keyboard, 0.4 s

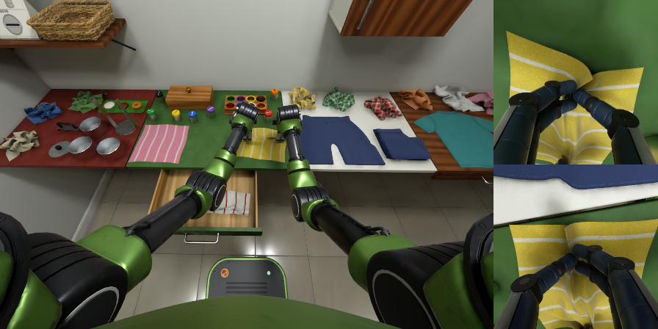R 164 725 614, 0 100 0, -9 0 -100, 0, tips 0 -7 146, 12 5 148, -12 5 147. L 4 725 624, 0 100 0, 0 0 100, 0, tips 0 6 145, 12 -7 145, -12 -5 144. Base. Head 0 57. Camera 1565, 0 84 54, 100 0 0

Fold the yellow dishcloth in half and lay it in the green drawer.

R> r5 L> r4 s1
